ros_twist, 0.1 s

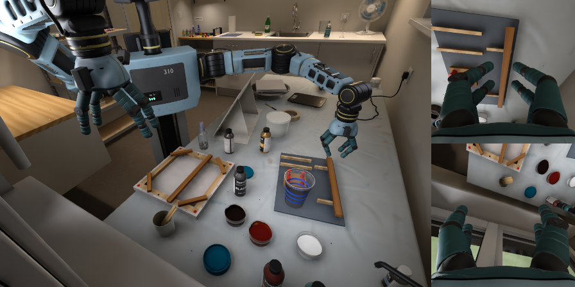R 509 -122 408, 0 0 -100, 50 87 0, 112, tips 19 -66 131, 19 66 131, -19 66 131, -19 -66 131. L 490 542 121, 0 0 -100, 55 84 0, 30, tips 18 23 131, 19 -23 131, -19 -23 131, -19 23 131. Base. Camera 917 -56 602, -78 25 -57, 35 94 -6

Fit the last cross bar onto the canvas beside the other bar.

right_twist: {linear: {x: 0.000, y: 0.000, z: 0.000}, angular: {x: 0.00, y: 0.00, z: 0.00}}
right_gripper: {position: 0.112}
right_thumb: {thumb_x: 0.000, thumb_y: 0.000, thumb_z: 0.000}
right_index: {index_x: 0.000, index_y: 0.000, index_z: 0.000}
right_middle: {middle_x: 0.000, middle_y: 0.000, middle_z: 0.000}
right_ring: {ring_x: 0.000, ring_y: 0.000, ring_z: 0.000}
left_twist: {linear: {x: 0.000, y: 0.019, z: -0.015}, angular: {x: 0.01, y: 0.00, z: -0.22}}
left_gripper: {position: 0.030}
left_thumb: {thumb_x: 0.000, thumb_y: 0.000, thumb_z: 0.000}
left_index: {index_x: 0.000, index_y: 0.000, index_z: 0.000}
left_middle: {middle_x: 0.000, middle_y: 0.000, middle_z: 0.000}
left_ring: {ring_x: 0.000, ring_y: 0.000, ring_z: 0.000}
cmd_vel: {linear: {x: 0.000, y: 0.000}, angular: {z: 0.00}}
